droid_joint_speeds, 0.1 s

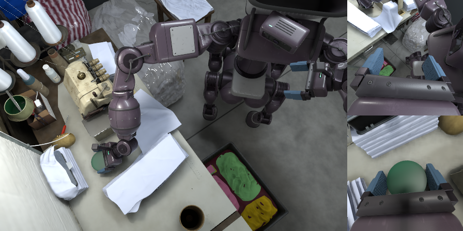R joints 120 90 -118 84 -142 58 119, 778 -655 25, 38 -73 -57, -89 -45 -1, 90. L joints 110 53 -16 134 -67 75 16, 470 21 407, -15 -82 -55, -99 14 6, 94. Torso joints 68. Camera 957 -271 1156, -37 -8 -93, -18 98 -2

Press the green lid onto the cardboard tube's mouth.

[0.00, 0.00, 0.00, 0.00, 0.00, 0.00, 0.00, 0.30, 0.00, 0.00, 0.00, 0.00, 0.00, 0.00, 0.00, 0.00, 0.000]
